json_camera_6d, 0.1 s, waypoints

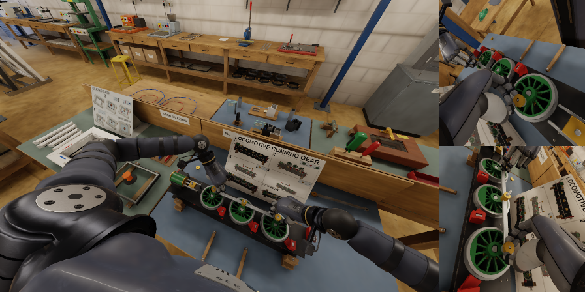R 233 279 572, 0 67 74, -63 -57 52, 17, tips 14 31 124, 24 64 125, 6 63 125, -10 43 56, -22 42 51. L -16 185 654, 2 66 75, -64 -57 52, 3, tips 8 -42 121, 23 -64 125, 6 -57 122, -10 -43 56, -22 -42 51. Base. Camera 770, 0 -67 -74
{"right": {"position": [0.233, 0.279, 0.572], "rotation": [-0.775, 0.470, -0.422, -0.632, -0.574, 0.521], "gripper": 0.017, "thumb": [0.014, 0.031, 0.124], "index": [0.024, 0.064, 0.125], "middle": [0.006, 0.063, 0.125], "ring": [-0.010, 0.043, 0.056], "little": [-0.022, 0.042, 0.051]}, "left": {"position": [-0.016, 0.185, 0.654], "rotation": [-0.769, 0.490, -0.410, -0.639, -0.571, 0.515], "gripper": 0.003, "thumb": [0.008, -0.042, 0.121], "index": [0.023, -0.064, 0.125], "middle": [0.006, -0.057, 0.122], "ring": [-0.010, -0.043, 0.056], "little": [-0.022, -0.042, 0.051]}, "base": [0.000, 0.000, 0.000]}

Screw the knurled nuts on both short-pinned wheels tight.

{"right": {"position": [0.231, 0.278, 0.571], "rotation": [-0.995, 0.081, -0.063, -0.102, -0.738, 0.667], "gripper": 0.002, "thumb": [0.017, 0.047, 0.119], "index": [0.023, 0.058, 0.123], "middle": [0.006, 0.056, 0.123], "ring": [-0.010, 0.043, 0.056], "little": [-0.021, 0.041, 0.052]}, "left": {"position": [-0.023, 0.190, 0.653], "rotation": [-0.994, 0.079, -0.070, -0.105, -0.741, 0.664], "gripper": 0.007, "thumb": [0.015, -0.037, 0.123], "index": [0.023, -0.060, 0.124], "middle": [0.006, -0.061, 0.124], "ring": [-0.010, -0.043, 0.056], "little": [-0.022, -0.042, 0.051]}, "base": [0.000, 0.000, 0.000]}
